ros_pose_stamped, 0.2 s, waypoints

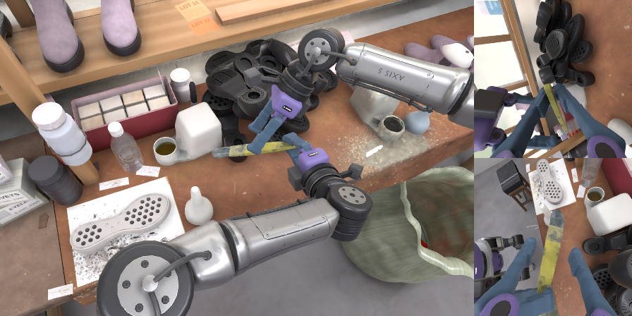R 619 -45 227, -7 54 -84, 83 -44 -35, 58. L 584 -110 211, 91 -11 -40, -41 -5 -91, 7. Camera 294 156 766, 46 -23 -86, -39 -92 3
right_pose: {position: {x: 0.6194, y: -0.0452, z: 0.2271}, orientation: {x: -0.842, y: -0.460, z: -0.103, w: 0.261}}
right_gripper: {position: 0.0580}
left_pose: {position: {x: 0.5840, y: -0.1102, z: 0.2107}, orientation: {x: -0.585, y: 0.598, z: -0.428, w: 0.343}}
left_gripper: {position: 0.0074}

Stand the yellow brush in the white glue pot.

right_pose: {position: {x: 0.6216, y: -0.0729, z: 0.2602}, orientation: {x: -0.846, y: -0.453, z: -0.117, w: 0.256}}
left_pose: {position: {x: 0.5863, y: -0.1083, z: 0.2114}, orientation: {x: -0.588, y: 0.595, z: -0.428, w: 0.342}}
left_gripper: {position: 0.0000}
